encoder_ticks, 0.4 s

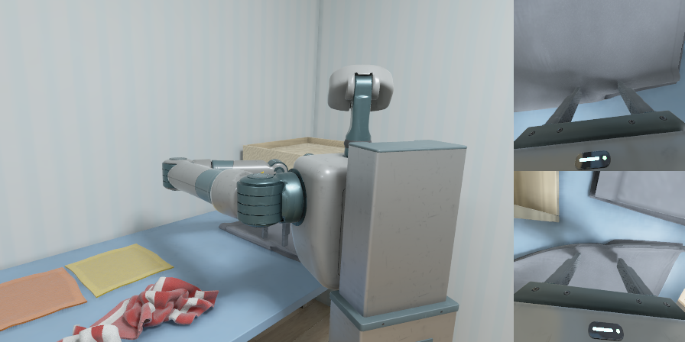R joints 87 33 -89 111 87 -90 -40, 556 -125 34, 0 0 -100, -89 -46 0, 89. L joints 88 25 -91 122 -93 90 34, 469 49 35, 0 0 -100, -89 -46 0, 89. Torso joints 602. Base. Camera -688 493 563, 93 -30 -22, -30 -95 1
3038,2426,1031,3307,3037,1027,1596,89,3045,2327,1014,3432,988,3068,2438,89,602,0,0,2048

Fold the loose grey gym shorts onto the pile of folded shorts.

3028,2426,1026,3306,3025,1034,1594,89,3034,2322,1006,3426,973,3062,2438,89,602,0,0,2048
